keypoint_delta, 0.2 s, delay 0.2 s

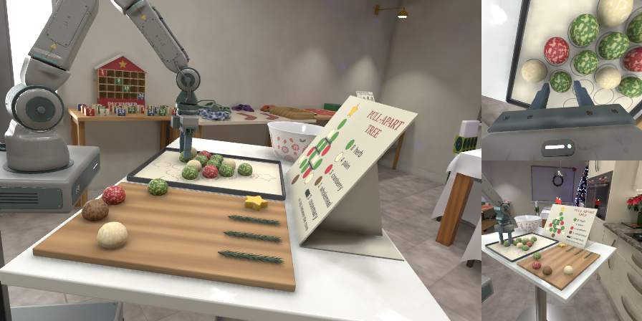R -151 267 952, 0 100 0, 39 0 -92, 49. Base. Camera 303, 3 28 96, 99 -10 0

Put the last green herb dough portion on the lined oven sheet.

R496458433497500510505500489
